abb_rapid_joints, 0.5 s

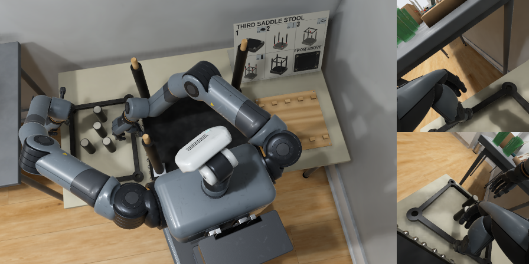R joints 108 -3 -142 77 36 8 93, 460 187 149, -3 -19 -98, 20 96 -19, 38, tips 17 20 123, 26 74 125, 6 74 124, -15 75 121. L joints 81 60 -124 62 -90 47 -72, 605 436 151, 5 -18 -98, -19 -97 17, 38, tips 17 -19 124, 26 -74 125, 6 -74 124, -15 -74 121. Torso joints 537. Base. Camera -111 105 1550, 32 -12 -94, -37 -93 0
T_ROB_R: MoveAbsJ [108.5,-3.4,-141.5,77.2,36.1,8.1,92.6], vmax, fine, tool0;
T_ROB_R: g_MoveTo 38.0;
T_ROB_R: Set_thumb [16.8,19.7,123.1];
T_ROB_R: Set_index [26.0,74.2,124.6];
T_ROB_R: Set_middle [5.6,74.2,124.2];
T_ROB_R: Set_ring [-15.0,74.5,121.5];
T_ROB_L: MoveAbsJ [81.3,60.4,-124.2,62.0,-90.1,46.5,-72.0], vmax, fine, tool0;
T_ROB_L: g_MoveTo 38.4;
T_ROB_L: Set_thumb [16.9,-19.4,123.6];
T_ROB_L: Set_index [26.0,-74.1,124.8];
T_ROB_L: Set_middle [5.6,-74.4,124.3];
T_ROB_L: Set_ring [-15.0,-74.3,121.0];
Set_torso [536.7];
Set_base [0.0,0.0,0.0];

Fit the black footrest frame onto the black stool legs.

T_ROB_R: MoveAbsJ [109.7,-2.9,-141.2,78.2,35.3,8.4,93.7], vmax, fine, tool0;
T_ROB_R: g_MoveTo 38.2;
T_ROB_R: Set_thumb [16.9,19.5,123.1];
T_ROB_R: Set_index [25.9,74.3,124.6];
T_ROB_R: Set_middle [5.6,74.2,124.1];
T_ROB_R: Set_ring [-15.2,74.4,121.4];
T_ROB_L: MoveAbsJ [81.9,61.4,-123.6,63.0,-90.7,47.3,-72.1], vmax, fine, tool0;
T_ROB_L: Set_thumb [17.0,-19.3,123.6];
T_ROB_L: Set_index [25.9,-74.3,124.8];
T_ROB_L: Set_middle [5.6,-74.4,124.4];
T_ROB_L: Set_ring [-15.4,-74.1,121.0];
Set_torso [484.6];
Set_base [-0.1,0.0,0.0];
